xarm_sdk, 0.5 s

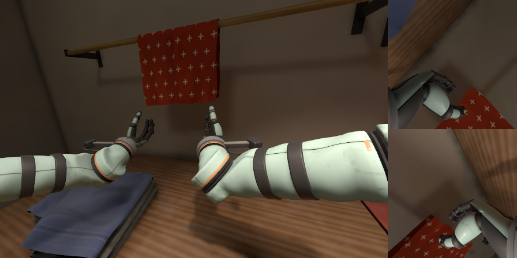R 791 31 1027, 66 9 75, 74 11 -67, 40, tips 13 13 104, 18 66 105, 3 65 105. L 844 250 1010, 66 -12 75, -73 14 67, 40, tips 13 -13 104, 18 -65 105, 3 -66 105. Base. Head 9 -11. Camera 355 14 1122, 94 14 -29, 13 -99 -7
right.set_servo_cartesian([790.7, 30.9, 1027.0, -41.7, 0.2, -81.7])
right.set_gripper_position(423)
right.move_thumb(13.0, 13.0, 104.4)
right.move_index(17.9, 65.9, 105.1)
right.move_middle(3.1, 65.4, 105.3)
left.set_servo_cartesian([844.5, 249.8, 1009.6, 41.8, 0.2, 79.4])
left.set_gripper_position(423)
left.move_thumb(12.6, -12.9, 104.4)
left.move_index(17.8, -65.4, 105.3)
left.move_middle(3.1, -65.8, 105.5)
base.move(0.0, 0.0, 0.0)
head.move(8.5, -11.4)

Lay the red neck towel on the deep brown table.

right.set_servo_cartesian([806.2, 31.7, 1027.4, -41.8, 0.2, -82.2])
right.set_gripper_position(389)
right.move_thumb(13.0, 15.0, 104.4)
right.move_index(17.9, 62.9, 105.1)
right.move_middle(3.1, 63.4, 105.4)
left.set_servo_cartesian([859.1, 248.7, 1011.1, 41.8, 0.2, 79.4])
left.set_gripper_position(391)
left.move_thumb(12.6, -14.9, 104.4)
left.move_index(17.8, -63.4, 105.3)
left.move_middle(3.1, -63.8, 105.5)
base.move(0.1, 0.0, 0.0)
